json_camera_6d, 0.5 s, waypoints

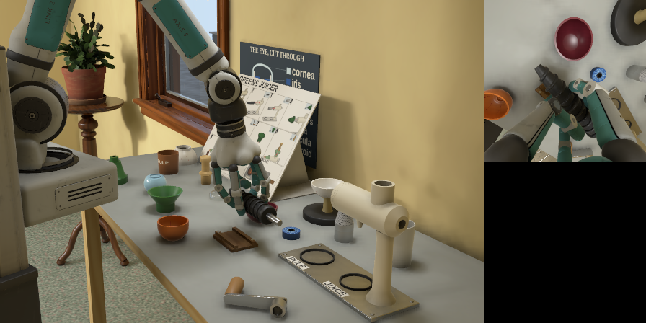R 4 78 1299, 17 92 36, 46 25 -85, 57, tips 0 28 100, 22 -7 150, 25 33 153, -24 30 153, -21 -7 149. Base. Camera 532, 0 -96 -28
{"arm": {"position": [0.004, 0.078, 1.299], "rotation": [0.872, -0.310, 0.380, 0.460, 0.250, -0.852], "gripper": 0.057, "thumb": [0.000, 0.028, 0.100], "index": [0.022, -0.007, 0.150], "middle": [0.025, 0.033, 0.153], "ring": [-0.024, 0.030, 0.153], "little": [-0.021, -0.007, 0.149]}, "base": [0.000, 0.000, 0.000]}

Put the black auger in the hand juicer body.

{"arm": {"position": [0.101, 0.018, 1.240], "rotation": [0.823, -0.452, 0.344, 0.480, 0.230, -0.847], "gripper": 0.042, "thumb": [0.000, 0.028, 0.100], "index": [0.010, -0.003, 0.145], "middle": [0.017, 0.028, 0.152], "ring": [-0.016, 0.025, 0.151], "little": [-0.010, -0.003, 0.145]}, "base": [0.000, 0.000, 0.000]}
